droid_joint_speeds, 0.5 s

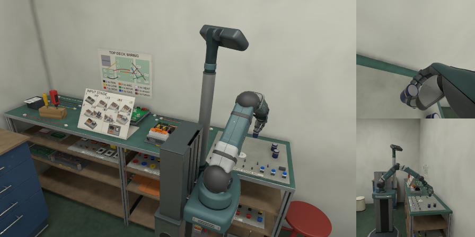R joints -79 37 85 20 17, 171 670 148, -16 8 -98, 42 91 1, 29, tips 15 23 124, 24 67 125, 7 66 125. Torso joints 608. Base. Camera 157 -717 867, -32 83 -45, 92 38 4

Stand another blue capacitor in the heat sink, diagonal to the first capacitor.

[-0.01, -0.04, 0.04, 0.00, 0.00, 0.86, 0.000, 0.000, 0.000, 0.000, 0.000, 0.000, 0.000, 0.000, 0.000, 0.000, 0.000, 0.000, 0.000]
